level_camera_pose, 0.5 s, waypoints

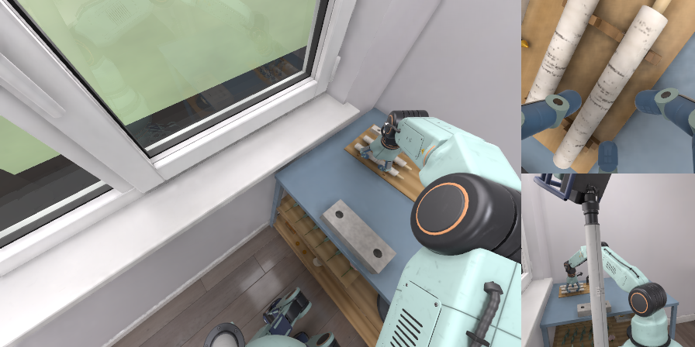R 444 602 413, 27 94 23, -71 35 -61, 51, tips 0 -34 147, 29 17 146, -29 17 147. Base. Head 54 60. Camera 656, 0 87 50, 100 0 0
R611651353527594523429535439051t500500500i500500500m500500500 B500500500 E500500

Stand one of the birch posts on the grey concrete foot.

R613657355527594523429535439052m500501500
